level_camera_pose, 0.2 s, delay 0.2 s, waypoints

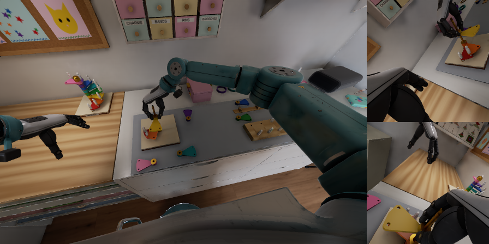R -121 406 350, -2 98 -22, -100 -1 5, 15, tips 15 31 124, 24 59 126, 6 63 125. L -371 366 212, 0 100 0, -22 0 -98, 96, tips 15 12 123, 21 -106 124, 4 -106 125. Base. Head -12 52. Camera 537, 0 79 62, 100 0 0
R470601338498598478400499505015t500500500i500500500m500500500 L407591303500600500478500402096t500500500i500500500m500500500 B500500500 E500500

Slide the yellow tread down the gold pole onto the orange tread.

R470607338497595468400499506001t501508497i499497499m500495498 E505497
